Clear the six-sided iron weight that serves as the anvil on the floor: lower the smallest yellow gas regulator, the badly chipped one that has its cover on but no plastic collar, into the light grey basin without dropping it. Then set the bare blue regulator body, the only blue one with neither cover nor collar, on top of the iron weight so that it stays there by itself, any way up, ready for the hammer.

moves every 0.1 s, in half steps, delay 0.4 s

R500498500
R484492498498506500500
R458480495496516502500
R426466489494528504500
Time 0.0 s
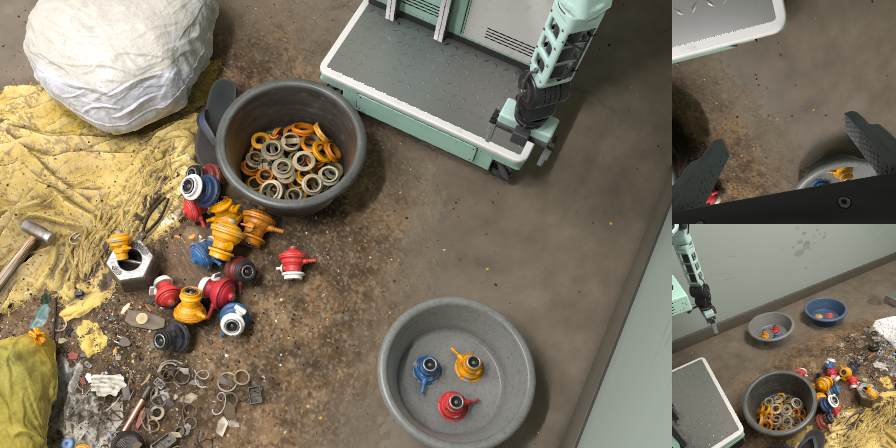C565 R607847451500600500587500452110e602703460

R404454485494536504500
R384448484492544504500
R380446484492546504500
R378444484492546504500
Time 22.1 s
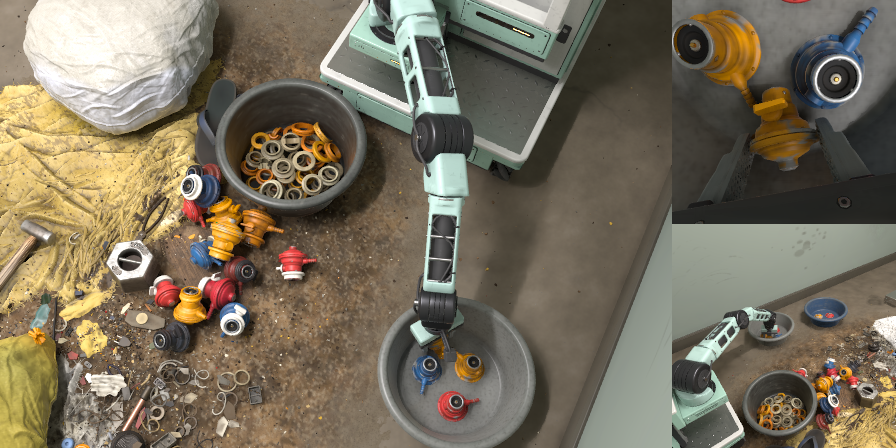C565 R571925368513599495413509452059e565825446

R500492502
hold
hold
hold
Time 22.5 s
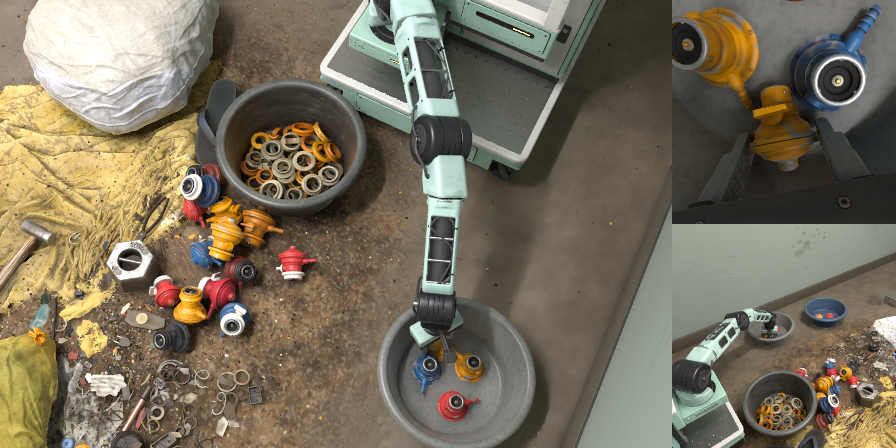C565 R571927368513599495413509452059e564827446

hold
R500496500500500500512
hold
R500498500
hold
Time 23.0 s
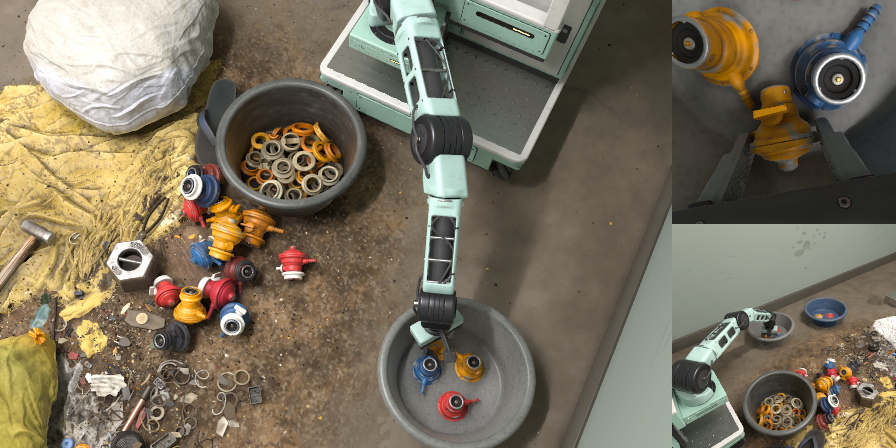C565 R571926368513599496413509452059e565827446

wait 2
R500488500
R498462498
R496434494498500500500
R492416490496502500500
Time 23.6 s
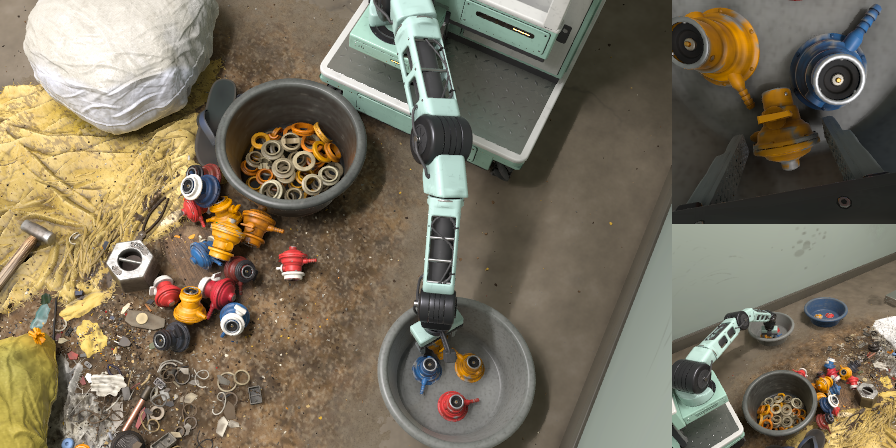C565 R571926368513599495413509452071e565827446

R490414484490506500500
R490436476482514498500
R492460468474520498500
R491476464470522498500
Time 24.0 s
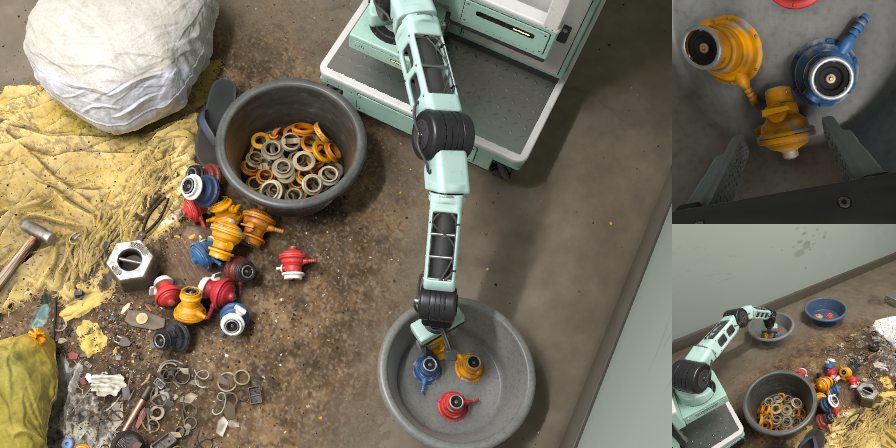C565 R570917368513599495412509452071e565816446

R491480462470522498500
R491486462470522496500
R493492464470522494500
R491496466468522492500
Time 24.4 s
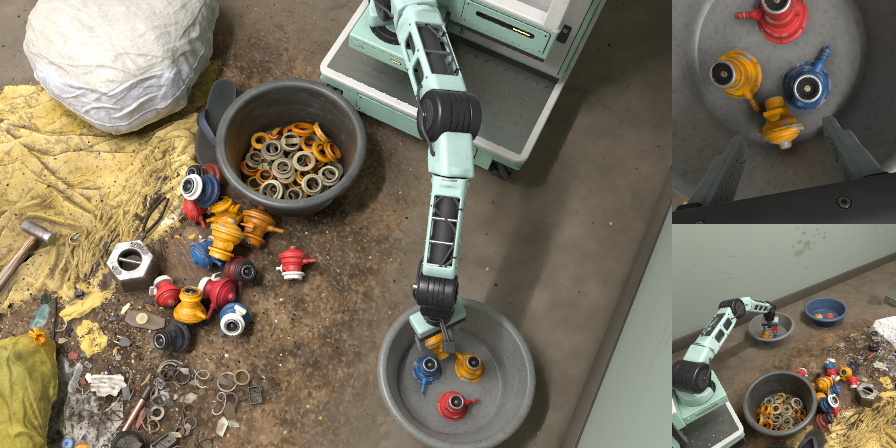C565 R568906362512597479408503461071e566804448

R492496470472518494500
R494496482484512496500
R500496494
R498498500498500500500
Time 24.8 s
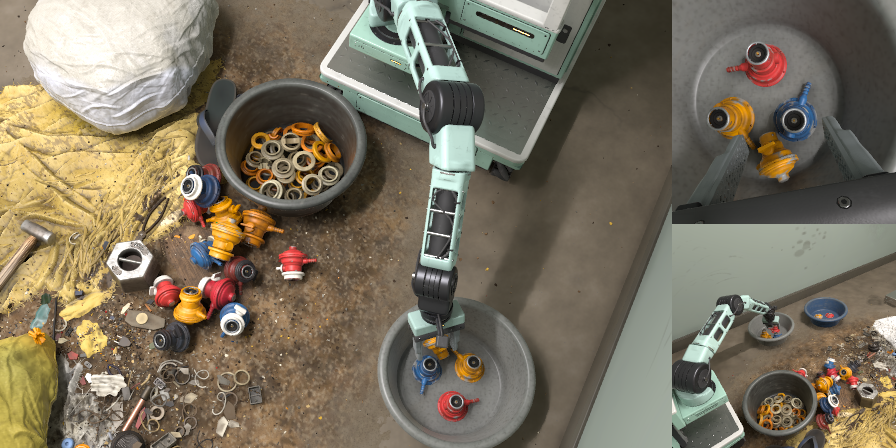C565 R567904355511591460403500474071e566801448

hold
R500498500
hold
hold
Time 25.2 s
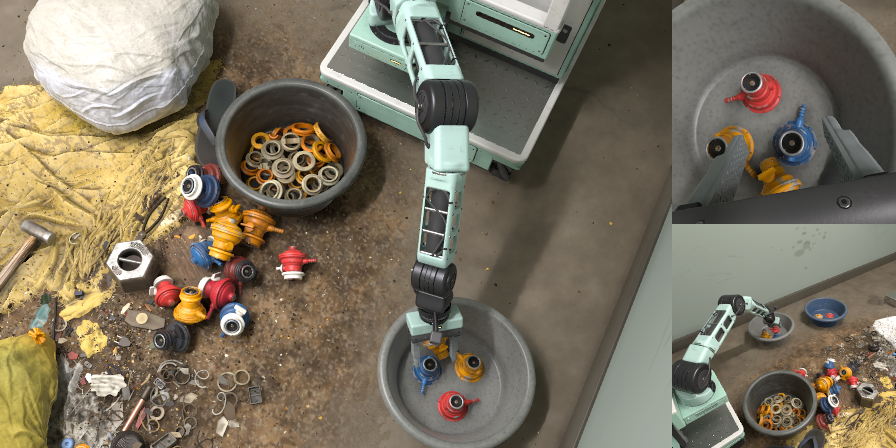C565 R566903351509585448401500483071e563800448

R500524500500500500485
R500550500
R500562502502500500500
R502554500
R502550502
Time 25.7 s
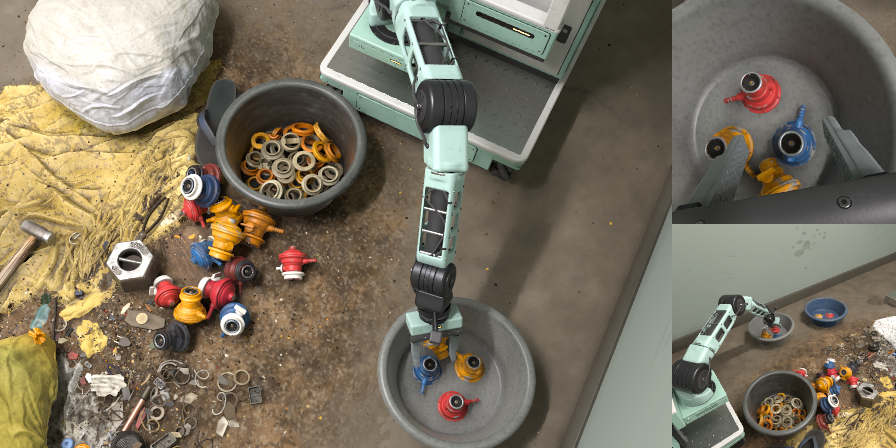C565 R566904351509585447402500483071e563801448

R500544502
R500526500
hold
hold
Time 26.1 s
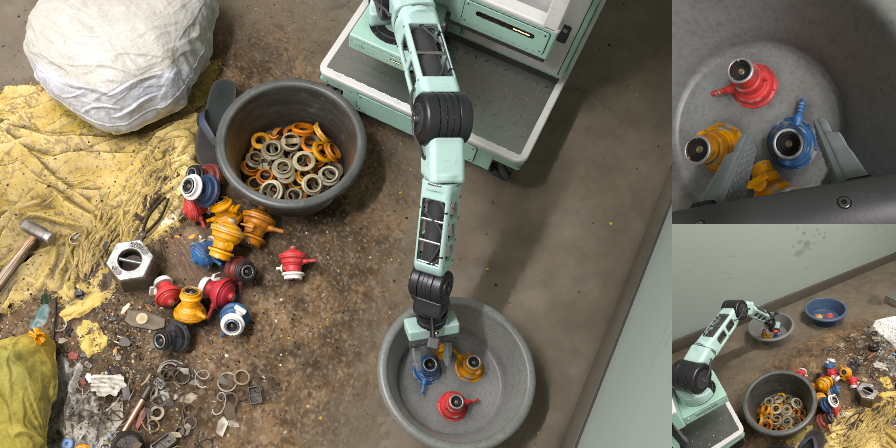C565 R566916351509585448402500483056e562811446

R500496500500500502460
R500498500500500502460
R500498500500500500460
hold
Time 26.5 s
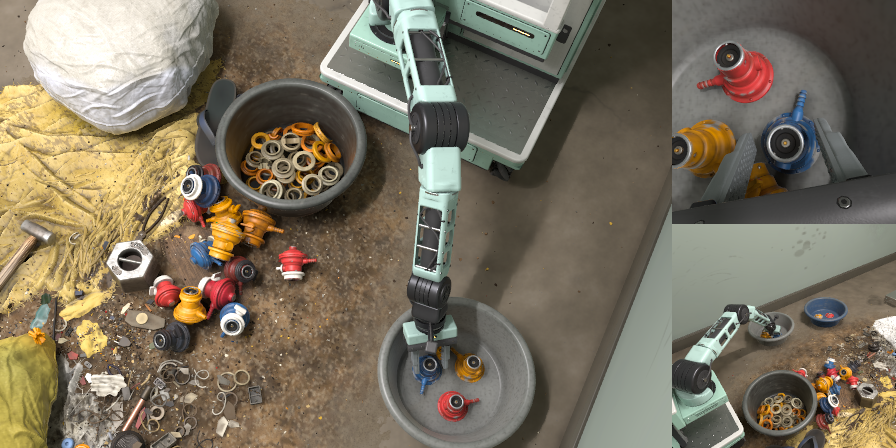C565 R566921351509585448402500483056e562815446

R500496500500500500461
hold
hold
hold
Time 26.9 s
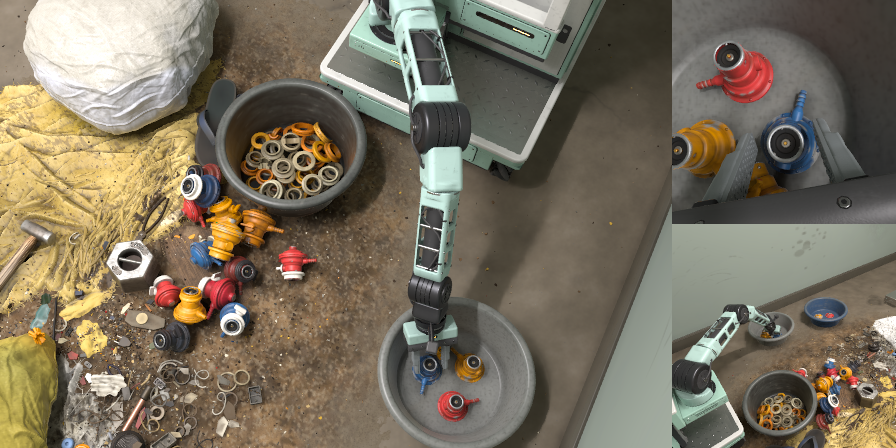C565 R566921351509585448402500483039e562815446

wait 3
R500466498
R498434496
R498408496
R498404502
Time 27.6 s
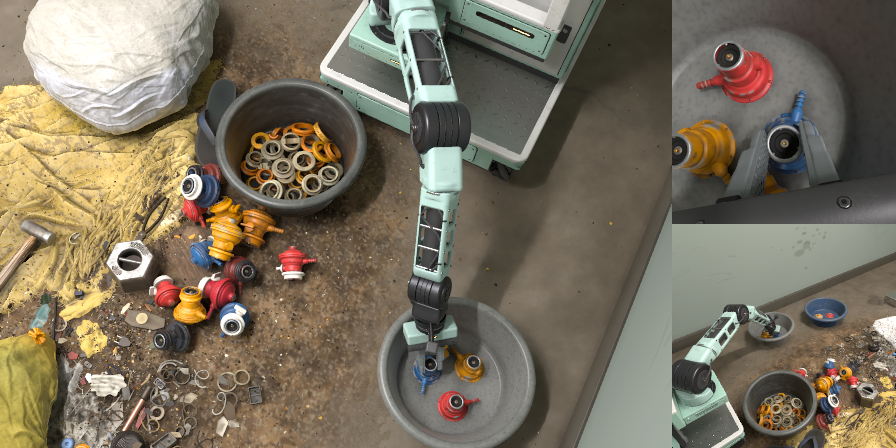C565 R566921351509585449402500483030e562815446

R498392510
R494390518500502500500
R472396518500504500500
R444408515500506500500
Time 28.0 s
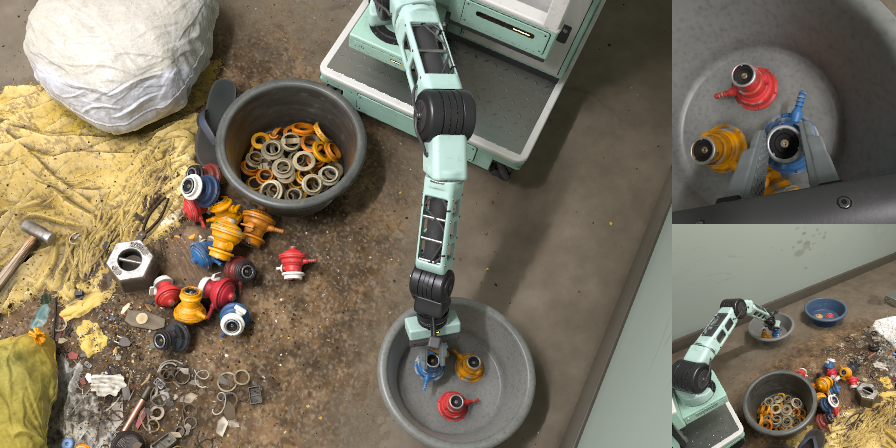C565 R566908351509585448402500483030e563806447

R412438505500512500500
R394464500500514500500
R384482496500516500500
R384484496500516500500
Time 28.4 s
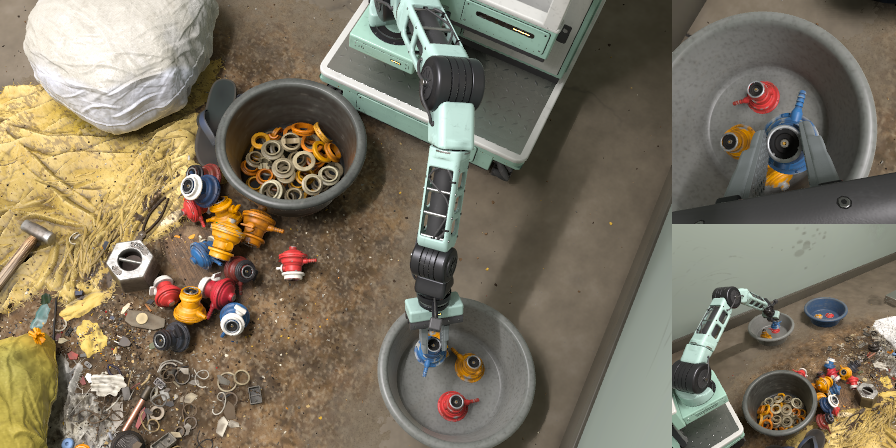C565 R562886354508585448401500485030e564788452

R384486500500516500500
R382486502498516500500
R382486506498516502500
R384488510500516502500
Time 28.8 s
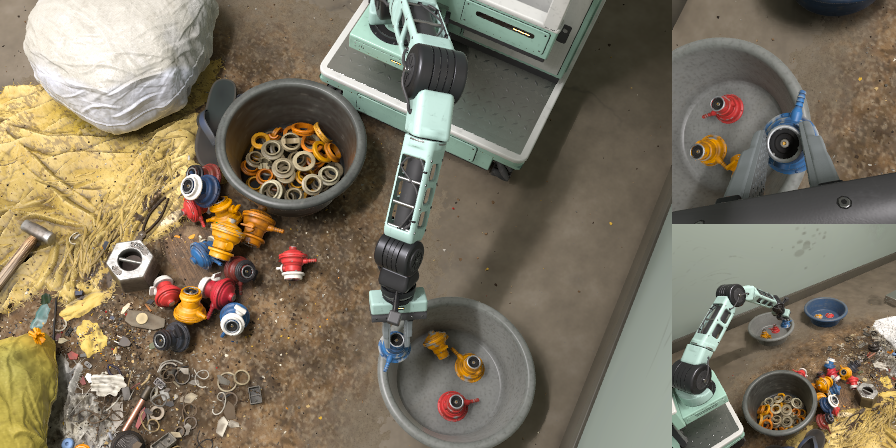C565 R537879353502585448400500496030e553783454

R382490516500516500500
R382492518500516500500
R382492522500516500500
R388492524500514500500
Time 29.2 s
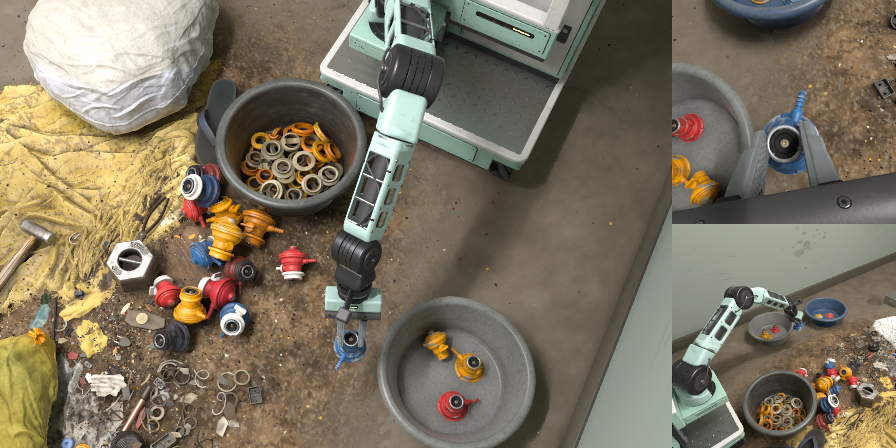C565 R512877354496585448400499508030e543784453

R386492530498516502500
R386496534500516502500
R389498538500516500500
R389498540500514500500
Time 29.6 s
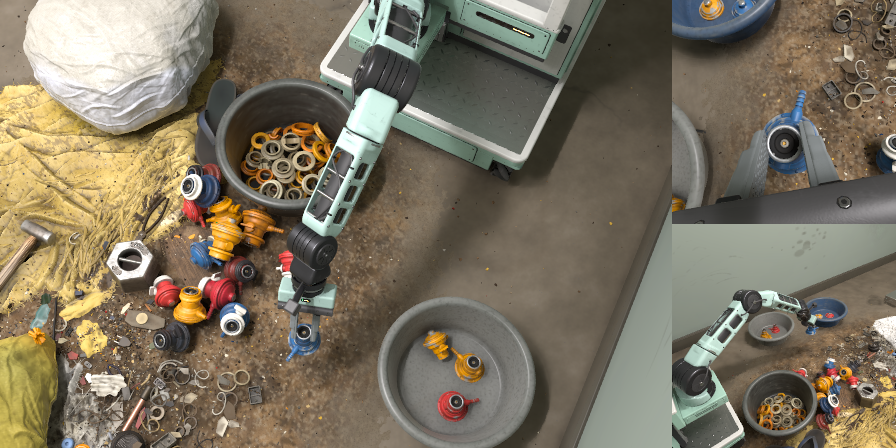C565 R488876358490585449402500519030e531786454

R391498542498514500500
R393500546500516500500
R395502550500516500500
R397504554500514502500
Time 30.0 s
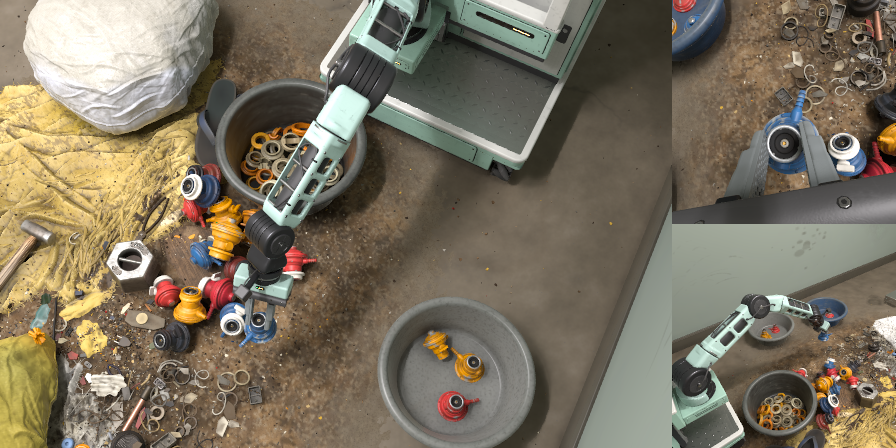C565 R465876366484585450404500529030e520788456

R397504558500514502500
R401504559500516500500
R401506563500516500500
R403506565498514500500
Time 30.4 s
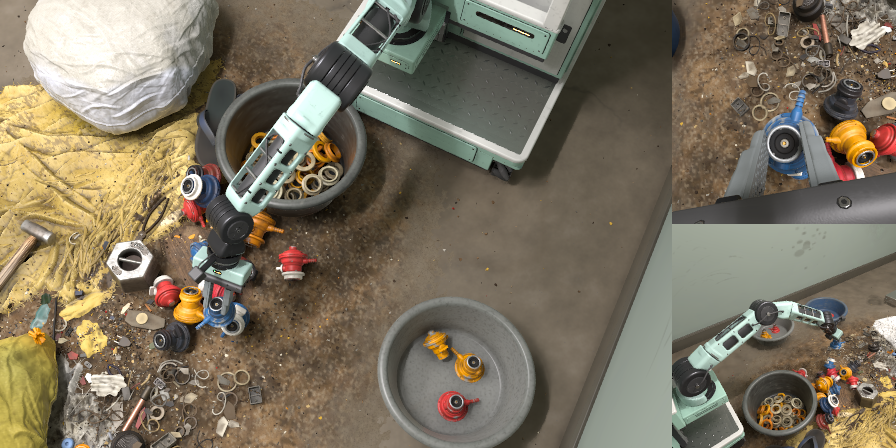C565 R442877376479585452408500540030e509791460

R405506567500514502500
R407508571500516502500
R409508573500516500500
R411510575500514500500
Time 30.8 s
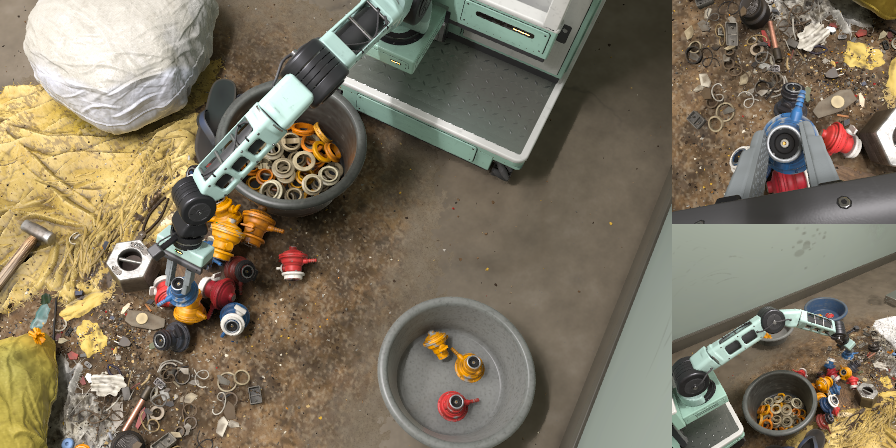C565 R421879388474585454413500549030e498795465

R417518571500514500500
R423530565498514502500
R443548549498510502500
R464560531500506500500
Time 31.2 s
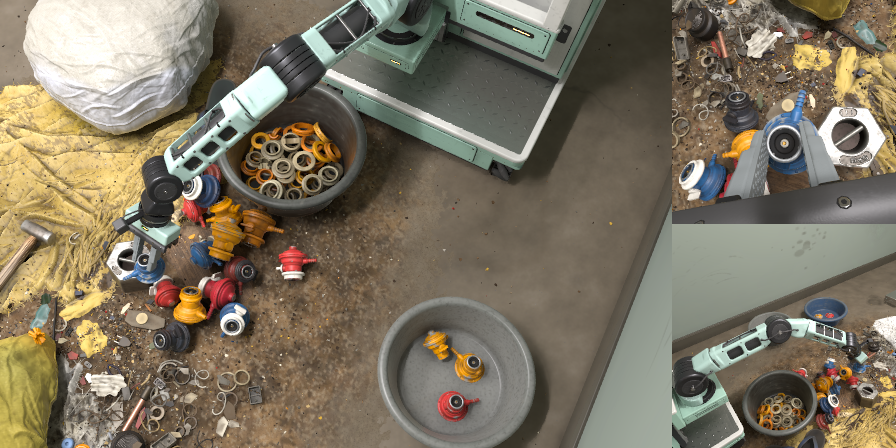C565 R402881403469585458419500558030e487800471

R484564514
R494560506
R500534500
R500510500
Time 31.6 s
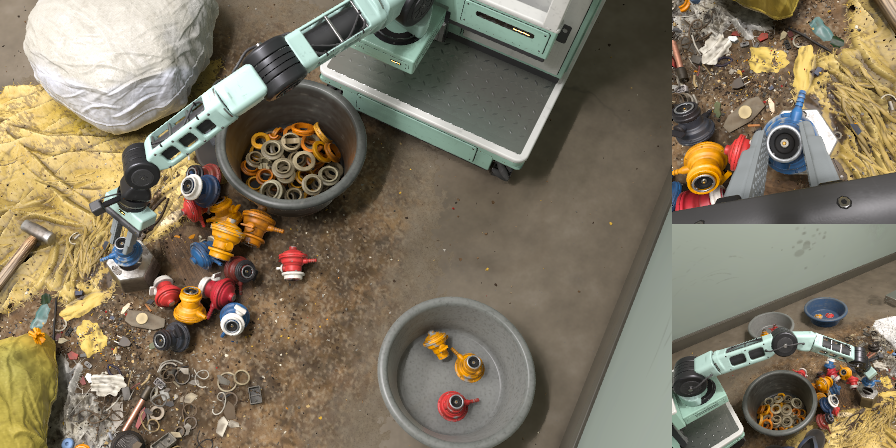C565 R391889413466585459423500564030e481807476

hold
hold
hold
R500496500
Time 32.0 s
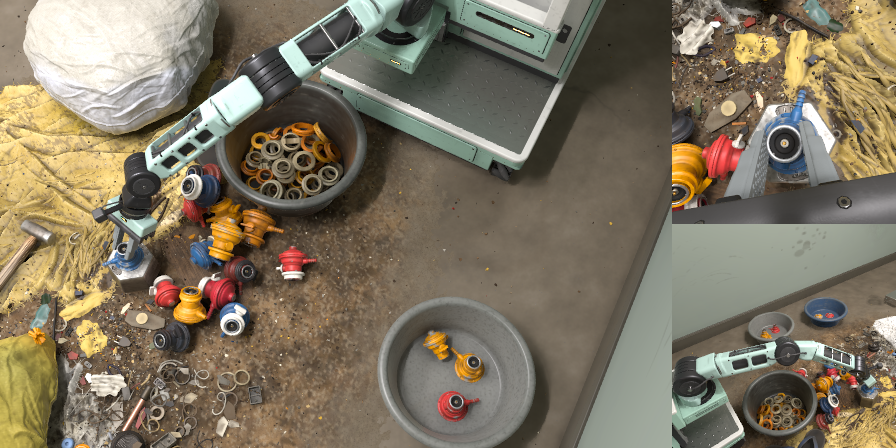C565 R389900415466585460424500564030e478817477

R500498500
R500502502500498500500
R500506502
R500508500
R502508498
R500506500
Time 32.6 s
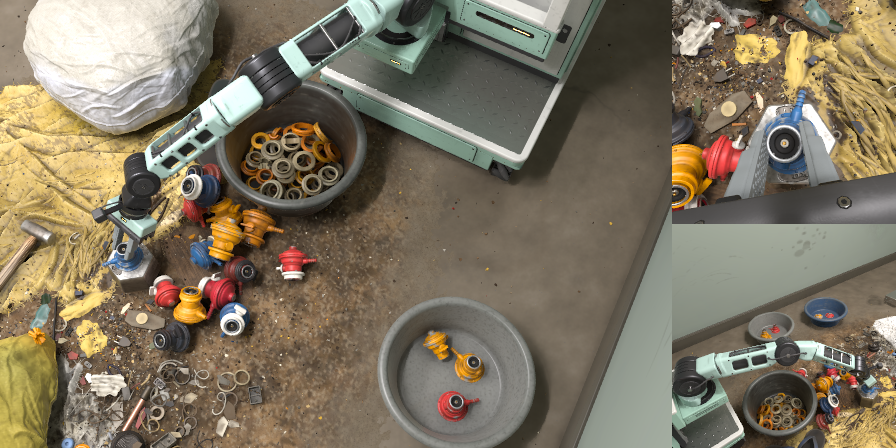C565 R389900415466585460423500564030e477818477

R500496500
hold
hold
hold
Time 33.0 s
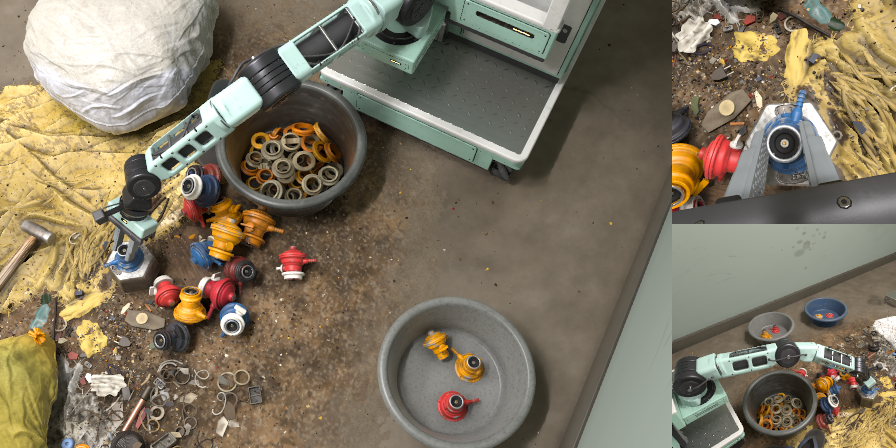C565 R389902414466585460423499564030e477819477

hold
hold
R502498500500500500533
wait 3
R500496500500500500500
R500496500
R500494502
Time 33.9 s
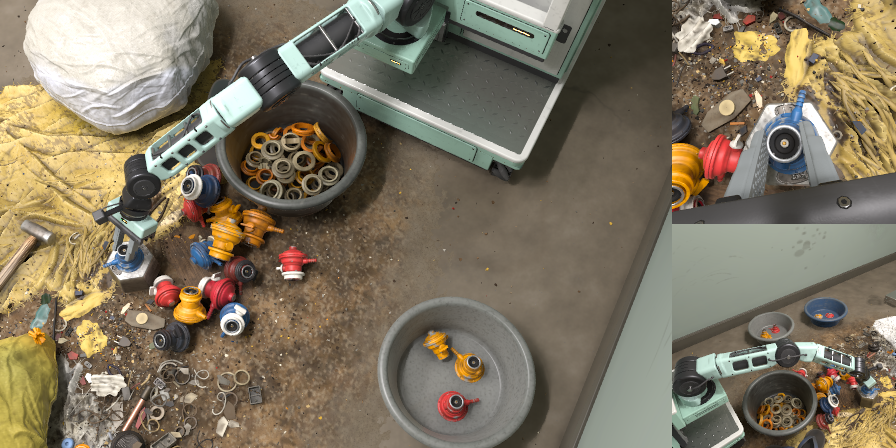C565 R389902415466585460423500564030e477819477

R502474502
R504446504
R508420508
R512404514
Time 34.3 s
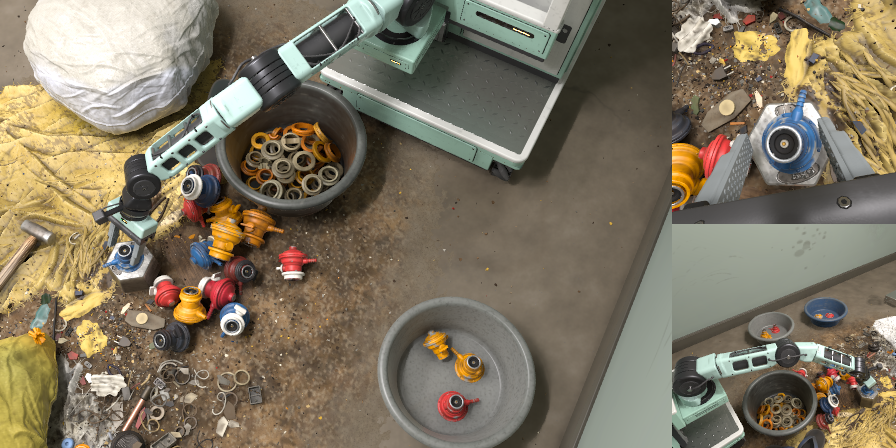C565 R389902415466585460423500564063e477819477

R516396518
R518396522
R516414520
R514432516
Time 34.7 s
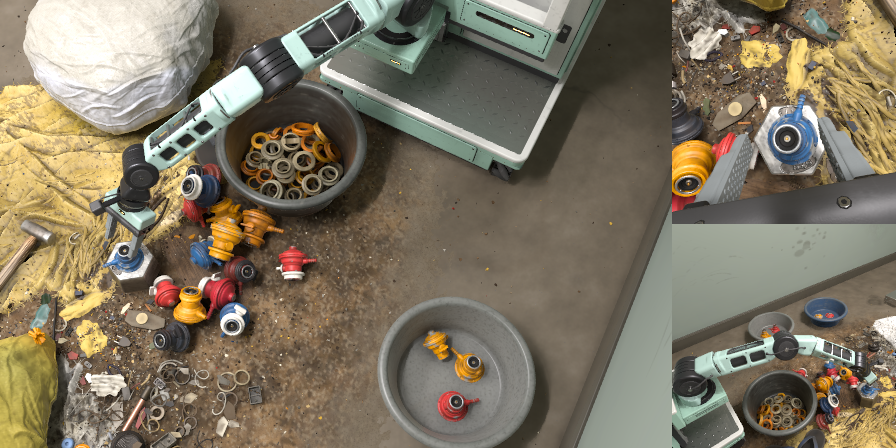C565 R390888416466585460423500564063e480805477

R510460510
R504480504
hold
hold
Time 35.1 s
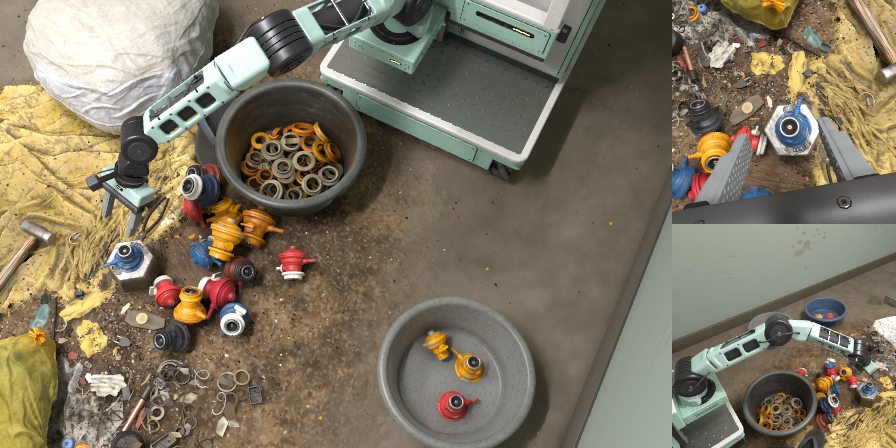C565 R394870420466585460423500564063e485788479

hold
hold
hold
hold
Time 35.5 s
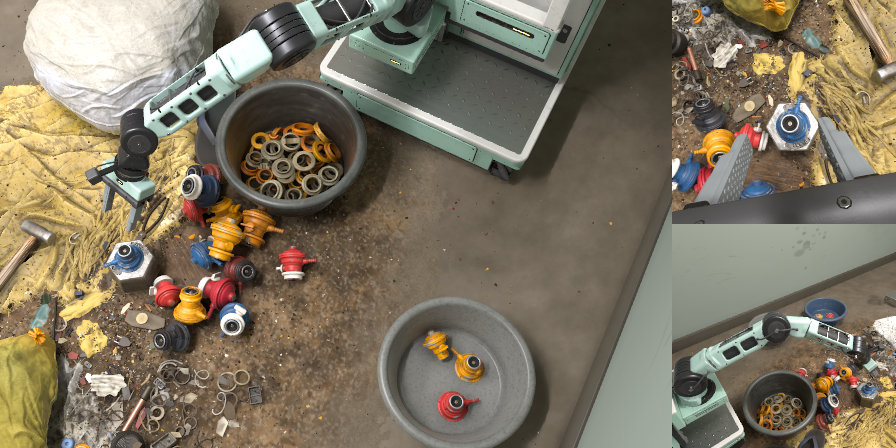C565 R394868421466585460423500564063e485787479

hold
hold
hold
hold
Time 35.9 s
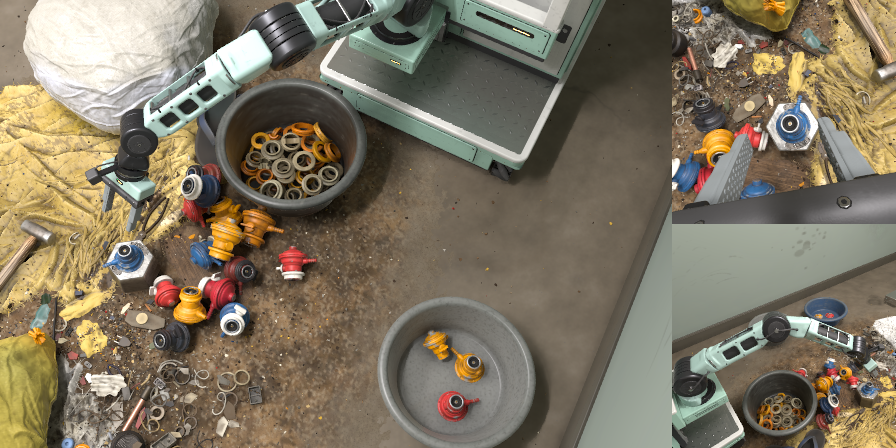C565 R394868421466585460423500564063e485787479

hold
hold
hold
hold
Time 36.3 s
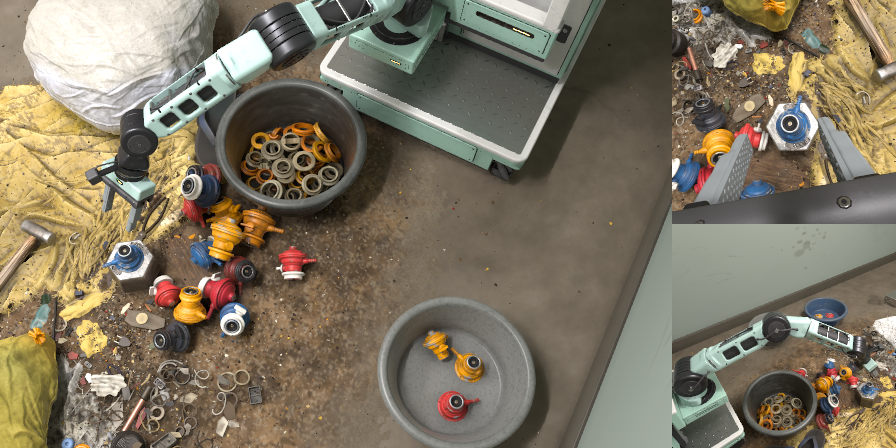C565 R394868421466585460423500564063e485787479

done
